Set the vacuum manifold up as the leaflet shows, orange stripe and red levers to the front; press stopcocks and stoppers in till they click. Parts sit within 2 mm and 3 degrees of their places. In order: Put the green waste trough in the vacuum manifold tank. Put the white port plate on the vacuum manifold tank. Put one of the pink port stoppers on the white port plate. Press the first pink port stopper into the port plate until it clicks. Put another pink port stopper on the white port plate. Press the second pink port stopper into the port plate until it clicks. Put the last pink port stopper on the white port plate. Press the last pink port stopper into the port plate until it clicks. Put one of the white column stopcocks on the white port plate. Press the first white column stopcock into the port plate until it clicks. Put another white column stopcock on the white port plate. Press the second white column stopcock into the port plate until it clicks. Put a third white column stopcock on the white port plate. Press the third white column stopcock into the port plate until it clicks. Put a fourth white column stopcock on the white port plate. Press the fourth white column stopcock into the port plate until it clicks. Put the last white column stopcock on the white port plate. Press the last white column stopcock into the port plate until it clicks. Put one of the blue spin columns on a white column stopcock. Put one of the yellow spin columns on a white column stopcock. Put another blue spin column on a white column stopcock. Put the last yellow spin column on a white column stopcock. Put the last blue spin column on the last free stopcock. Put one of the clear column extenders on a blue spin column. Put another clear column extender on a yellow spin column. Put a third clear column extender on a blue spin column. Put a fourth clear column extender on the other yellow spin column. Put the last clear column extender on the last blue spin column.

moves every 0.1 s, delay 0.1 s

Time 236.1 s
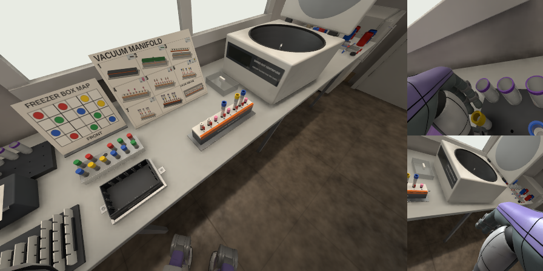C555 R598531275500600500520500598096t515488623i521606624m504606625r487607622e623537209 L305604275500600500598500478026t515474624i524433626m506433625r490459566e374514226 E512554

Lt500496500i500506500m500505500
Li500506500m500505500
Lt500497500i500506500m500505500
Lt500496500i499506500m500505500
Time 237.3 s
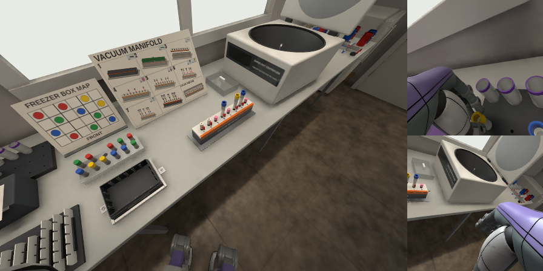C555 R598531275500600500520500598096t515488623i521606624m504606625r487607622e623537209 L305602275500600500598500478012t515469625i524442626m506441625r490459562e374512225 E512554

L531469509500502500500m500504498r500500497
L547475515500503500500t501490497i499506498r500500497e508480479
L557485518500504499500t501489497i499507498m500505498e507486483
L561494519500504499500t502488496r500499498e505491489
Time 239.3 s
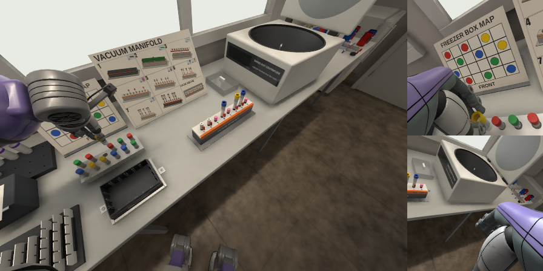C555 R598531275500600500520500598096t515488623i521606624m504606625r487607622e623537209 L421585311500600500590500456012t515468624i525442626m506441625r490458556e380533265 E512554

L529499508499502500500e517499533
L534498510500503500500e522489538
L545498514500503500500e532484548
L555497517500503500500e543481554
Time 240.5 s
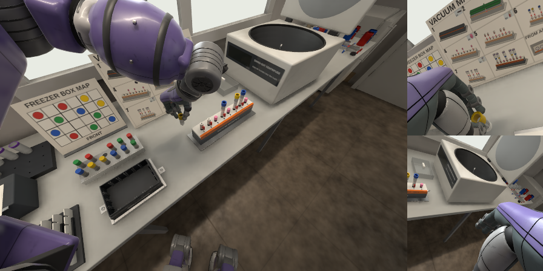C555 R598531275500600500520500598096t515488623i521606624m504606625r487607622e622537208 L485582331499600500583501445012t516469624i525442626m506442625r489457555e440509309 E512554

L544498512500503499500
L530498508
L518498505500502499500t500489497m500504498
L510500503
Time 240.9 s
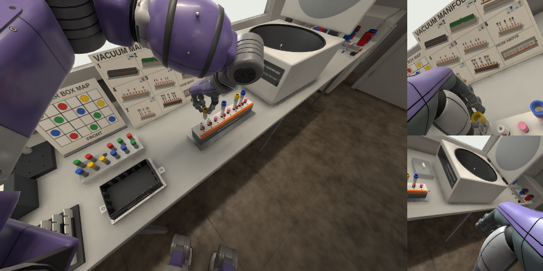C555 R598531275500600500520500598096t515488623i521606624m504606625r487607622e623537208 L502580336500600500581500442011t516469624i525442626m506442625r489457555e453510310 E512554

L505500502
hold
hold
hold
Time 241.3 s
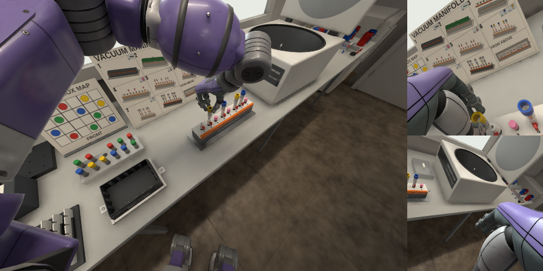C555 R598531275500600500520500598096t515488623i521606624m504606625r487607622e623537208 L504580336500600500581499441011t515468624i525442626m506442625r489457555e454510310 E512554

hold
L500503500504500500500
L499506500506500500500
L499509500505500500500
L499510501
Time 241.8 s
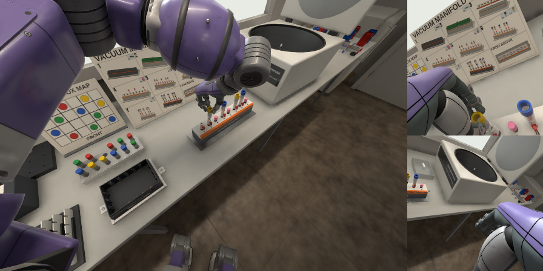C555 R598531275500600500520500598096t515488623i521606624m504606625r487607622e623537208 L504582337500600505581503441011t515468624i525442626m506442625r489457555e454511310 E512554

hold
L500502500
hold
hold
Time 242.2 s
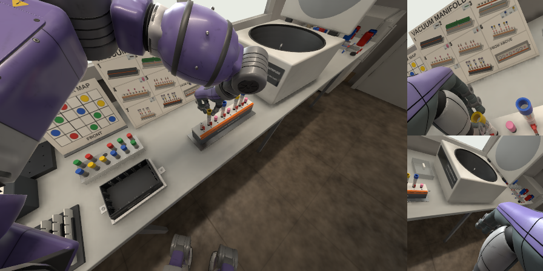C555 R598531275500600500520500598096t515488623i521606624m504606625r487607622e623537208 L504584337500600506581503441011t515468624i525442626m506442625r489457555e455512310 E512554

Lt501492498i498506498m500503499
Lt500497499i499502499m500501499
Lt500501500i500499500m500499500
Lt500501500i500499500m500499500
Lt500502500i500498500m500498500
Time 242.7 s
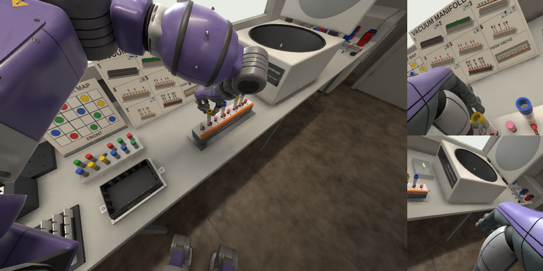C555 R598531275500600500520500598096t515488623i521606624m504606625r487607622e623537208 L504584337500600506581503441015t515470624i524441626m506441625r489457555e455512310 E512554

Lt500502500i500497500m500497500
Lt500506500i500493500m500493500r500501502
Li500490499m500492500r500501505
Lt500503500i500493499r500501506
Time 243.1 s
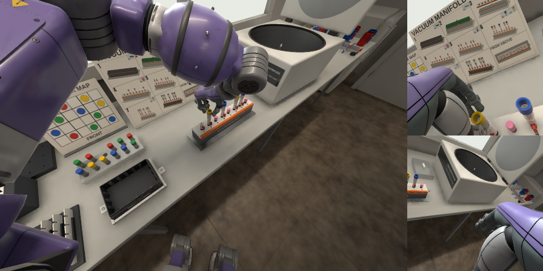C555 R598531275500600500520500598096t515488623i521606624m504606625r487607622e623537208 L504584337500600506581503441026t515475624i524435626m506435625r489458557e455512310 E512554

Lr501501505
L498500500r501501505
L489497497500499500500r500501504
L476495494500498500500i499500500r500501504
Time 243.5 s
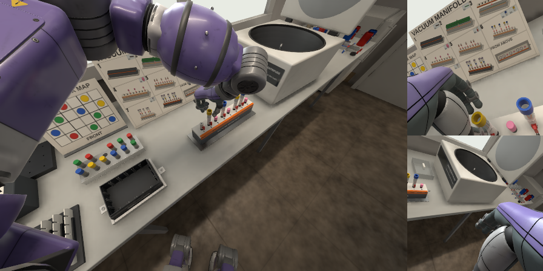C555 R598531275500600500520500598096t515488623i521606624m504606625r487607622e622537208 L502584336500600506581503441030t514476624i524431625m506432625r490459564e453511310 E512554

L459498490499497500500r500501502e462491497
L446502486499497500500
L439504484499496500500
L437504484499496500500
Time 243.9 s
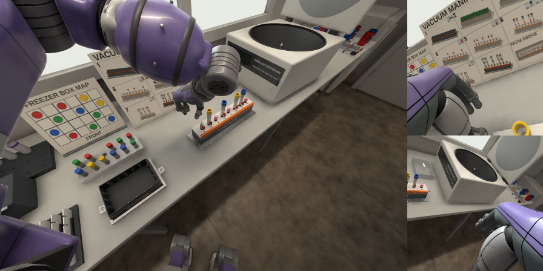C555 R598530275500600500520500598096t515488623i521606624m504606625r487607622e623536208 L481583331501600505584503445030t515476624i523431625m506432625r490460566e433509308 E512554

L439506484499496500500e444500482
L439505484499496500500e446502477
L439505484499496501500e443502471
L437506483499495501500e444509465
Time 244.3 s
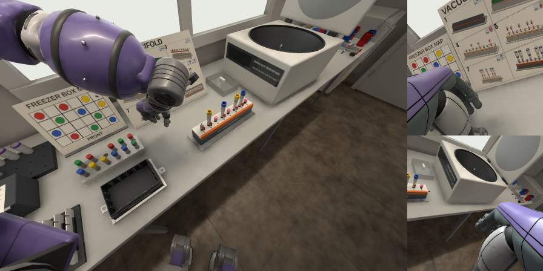C555 R598532275500600500520500598096t515488623i521606624m504606625r487607622e622538208 L455587324501600504586502450030t515476624i523431625m506432625r490460566e409511298 E512554

L439505484499495501500e445511459
L439504484499496500500e444519449
L439505484499496500500e447529441
L438505484500496501500e453532432
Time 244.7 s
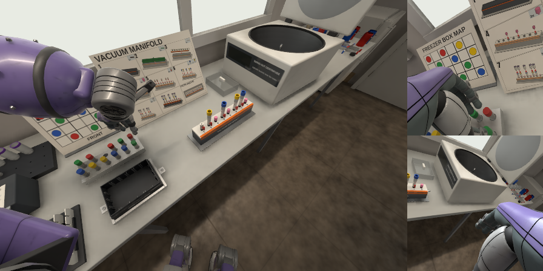C555 R598532275500600500520500598096t515488623i521606624m504606625r487607622e622537208 L430588317501600503589501455030t515476624i523431625m506432625r490460566e386519277 E512554

L438505484500496501500
L439505484499495500500
L438505484499495500500e482524430
L438505484500496501500e490517434
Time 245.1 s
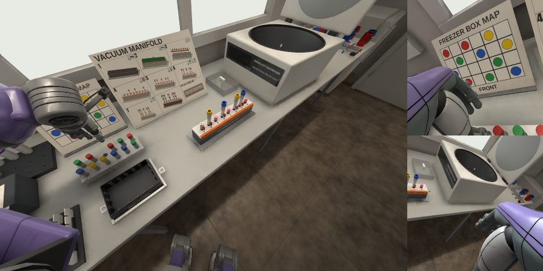C555 R598531275500600500520500598096t515488623i521606624m504606625r487607622e623537208 L404590310501600502592500461030t515476624i523431625m506432625r490460566e374531247 E512554

L438505483500496501500e496512439
L438505483500496501500e501512445
L438505484500496501500e504510453
L439504484500496500500e506506463
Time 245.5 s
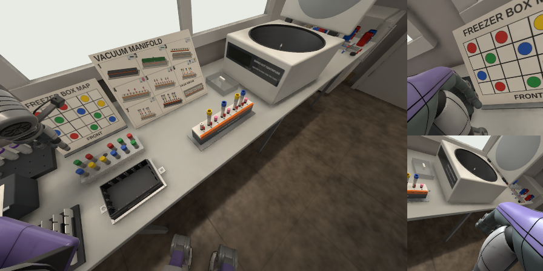C555 R598531275500600500520500598096t515488623i521606624m504606625r487607622e623537208 L378592303500600502594500466030t515476624i523431625m506432625r490460566e374536223 E512554

L439504484499496500500e506505470
L438505484499495501500
L439505485500496501500
L440505485500496500500e503501489
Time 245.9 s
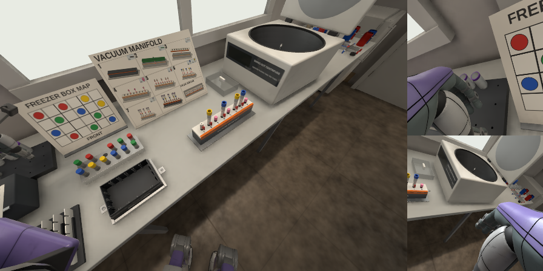C555 R598531275500600500520500598096t515488623i521606624m504606625r487607622e623537208 L352594296500600501596500472030t515476624i523431625m506432625r490460566e376537213 E512554

L440505484500496500500e502502494
L443504486500496501500e500500500
L454503489500497501500e499501504
L465503492500497501500
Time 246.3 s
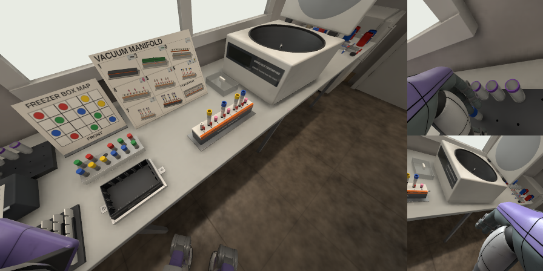C555 R598531275500600500520500598096t515488623i521606624m504606625r487607622e623537208 L329596290500600500597500477030t515476624i523431625m506432625r490460566e376537212 E512554

L478502495
L487501497
L494500499
hold
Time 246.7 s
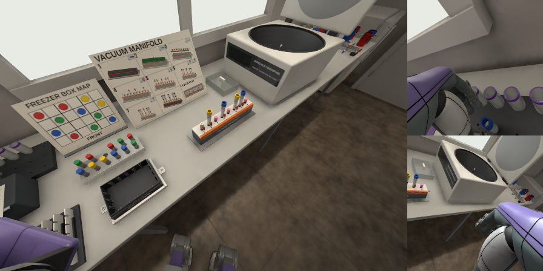C555 R598532275500600500520500598096t515488623i521606624m504606625r487607622e623537208 L322597288500600500598500478030t515476624i523431625m506432625r490460566e376537213 E512554

L500500501500500500500
L501500501
L501502501
L501509501
L501516501
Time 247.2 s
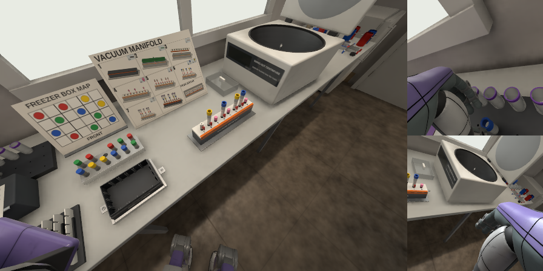C555 R598532275500600500520500598096t515488623i521606624m504606625r487607622e623537208 L322598288500600500598500478030t515476624i523431625m506432625r490460566e376537214 E512554

L500518501
L500516500
L500509499
hold
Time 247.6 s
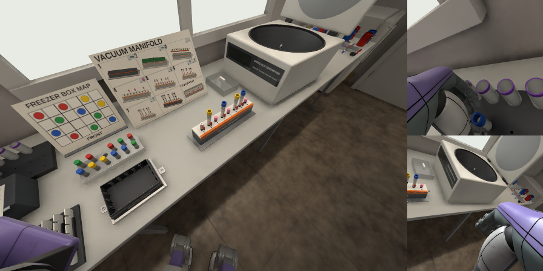C555 R598532275500600500520500598096t515488623i521606624m504606625r487607622e623537208 L322604288500600500598500478030t515476624i523431625m506432625r490460566e376538215 E512554

L500500500
hold
Lt500498500i500502500m500502500
Lt500495500i500504500m500504500
hold
Lt500496500i500504500m500504500
Lt500496500i500504500m500504500
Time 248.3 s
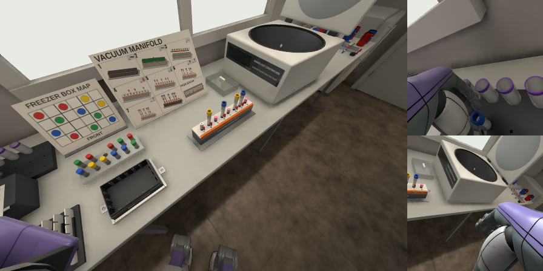C555 R598532275500600500520500598096t515488623i521606624m504606625r487607622e623537208 L322604288500600500598500478022t515471624i523435625m506435625r490460566e376538215 E512554

Li500504500m500504500
Lt500496500i500504500m500504500
Lt500496500i500504500m500504500
Lt500501500i500504500m500499500
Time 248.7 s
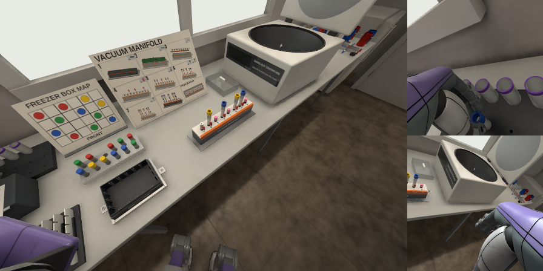C555 R598532275500600500520500598096t515488623i521606624m504606625r487607622e623537208 L322604288500600500598500478015t515468624i523439625m506439625r490460566e376538215 E512554

Lt500498500i500501500m500501500
Lt501493498i500502499m500502499r500500499
Lt501488496i499503498m500505498r500500497
L501499501t501491498i499503499m500503499
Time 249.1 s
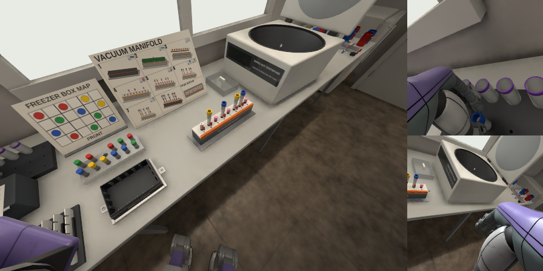C555 R598532275500600500520500598096t515488623i521606624m504606625r487607622e623537208 L322604288500600500598500478013t515468624i524440625m506439625r490460565e376538215 E512554

L508492504500502500500t501492498i499504499m500505498r500500497
L518485508500504500500i499505499r500500497
L535480516500508500500e501499495
L548479522500511500500t501491498r500500497e501500496
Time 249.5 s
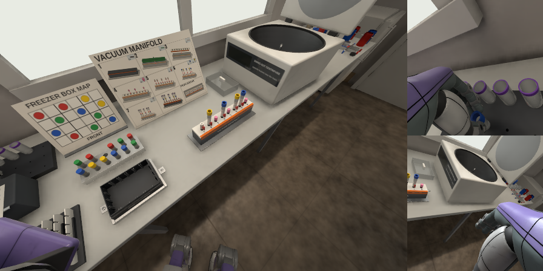C555 R598532275500600500520500598096t515488623i521606624m504606625r487607622e623537208 L327600291500600500597500475012t515467624i523440625m506440625r490460561e376537214 E512554

L555478526500512500500t501491497r500499497e499498503
L555479526500512499500t501489497i499505498m500505498e498497506
L557478527500513499500i499506498r500499497e497497511
L558478527500513499500m500506498r500499498e496496518
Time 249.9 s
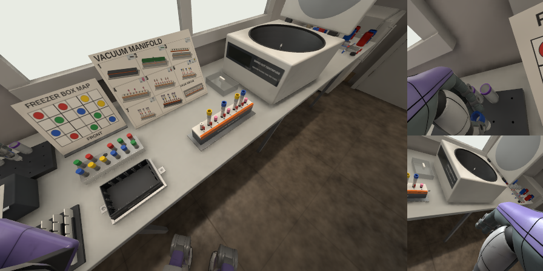C555 R598532275500600500520500598096t515488623i521606624m504606625r487607622e623537208 L350591302500600501591501458012t515467624i523440625m506440625r490459558e375536216 E512554

L558480526499513500500e495495522
L559482524499513500500r500499499
L561484522500513499500
L560488519500513499500
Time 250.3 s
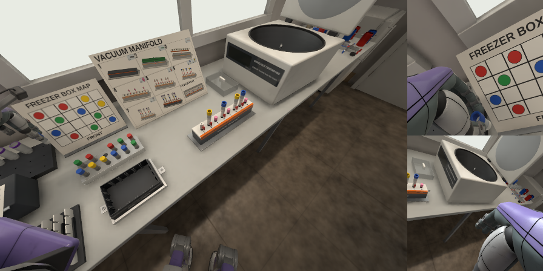C555 R598532275500600500520500598096t515488623i521606624m504606625r487607622e623537208 L374583312499600500581501442012t515467624i523440625m506440625r490458556e373533226 E512554

L563491517500513499500e498495533
L565493514500513499500
L564496512500512500500
L566499510499512500500
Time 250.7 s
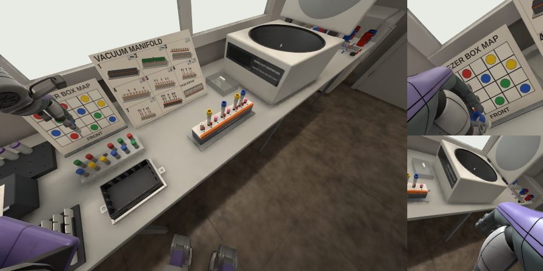C555 R598531275500600500520500598096t515488623i521606624m504606625r487607622e623537208 L401579319500600500569500428012t515467624i523440625m506440625r490457556e373530242 E512554

L566501509500512499500
L565501508500512499500
L566501507500512499500
L564501507500512500500e527486558
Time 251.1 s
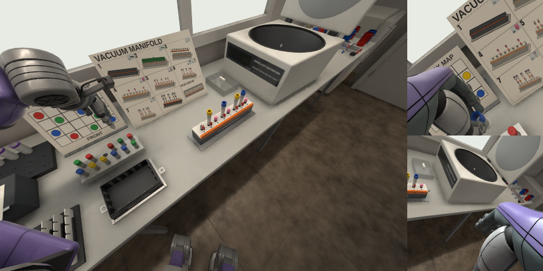C555 R598531275500600500520500598096t515488623i521606624m504606625r487607622e623537208 L429579323500600500555500417012t515467624i523440625m506440625r490457556e379525265 E512554

L565501508500512500500e534484558
L566501508500512500500e541486556
L566501507500512499500e545491550
L565501507500512499500e548492545
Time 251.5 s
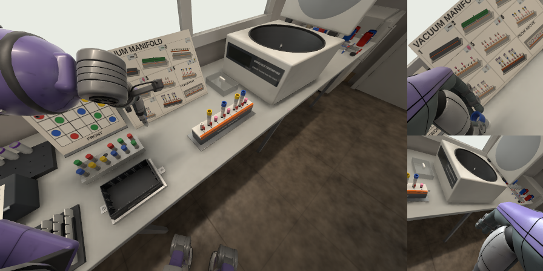C555 R598531275500600500520500598096t515488623i521606624m504606625r487607622e623537208 L456580326499600500540501408012t515467624i523440625m506440625r490457556e396519289 E512554

L566501508500512499500
L564501508500512500500
L560501507500511500500
L551501506500509499500t500488497m500505498r500499500e541498519
